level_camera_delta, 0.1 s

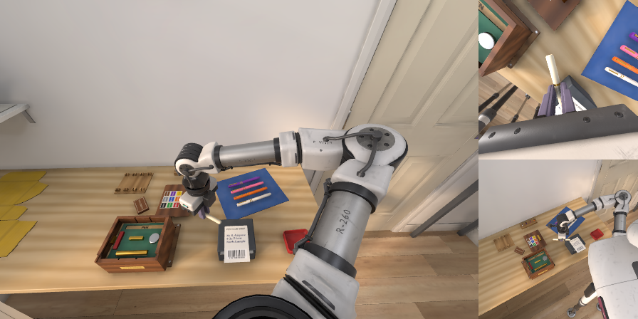R -112 511 332, 1 100 1, 49 -1 87, 12. Base. Camera 654, 0 65 76, 100 0 0

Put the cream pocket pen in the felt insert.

R435500498500481501498 B500500500
